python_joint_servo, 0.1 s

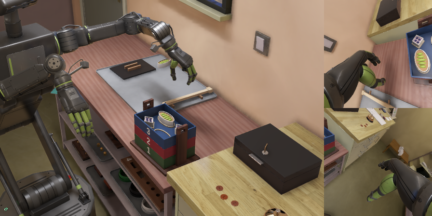R joints 93 18 -71 89 -122 95 -116, 559 -29 274, 0 0 -100, 100 0 0, 96, tips 15 -12 123, 21 106 124, 4 106 125, -13 107 122, -28 104 102. L joints 110 74 -96 91 70 -78 42, 516 488 251, -4 4 -100, -91 -42 2, 51, tips 15 -14 124, 24 -81 125, 6 -80 125, -10 -40 66, -22 -39 59. Torso joints 369. Base. Camera 1657 -608 1108, -64 55 -54, 65 76 0
right.servo_j([1.623, 0.317, -1.238, 1.549, -2.137, 1.665, -2.033])
right.gripper.move(0.096)
right.move_thumb(0.015, -0.012, 0.123)
right.move_index(0.021, 0.106, 0.124)
right.move_middle(0.004, 0.106, 0.125)
right.move_ring(-0.013, 0.107, 0.122)
right.move_little(-0.028, 0.104, 0.102)
left.servo_j([1.917, 1.285, -1.671, 1.596, 1.216, -1.360, 0.726])
left.gripper.move(0.051)
left.move_thumb(0.015, -0.014, 0.124)
left.move_index(0.024, -0.081, 0.125)
left.move_middle(0.006, -0.080, 0.125)
left.move_ring(-0.010, -0.040, 0.066)
left.move_little(-0.022, -0.039, 0.059)
torso.move(0.369)
base.move(0.000, 0.000, 0.000)

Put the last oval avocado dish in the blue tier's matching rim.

left.servo_j([1.906, 1.337, -1.658, 1.568, 1.185, -1.388, 0.794])
left.gripper.move(0.053)
left.move_thumb(0.015, -0.013, 0.124)
left.move_index(0.023, -0.080, 0.125)
left.move_middle(0.006, -0.081, 0.125)
left.move_little(-0.021, -0.039, 0.059)
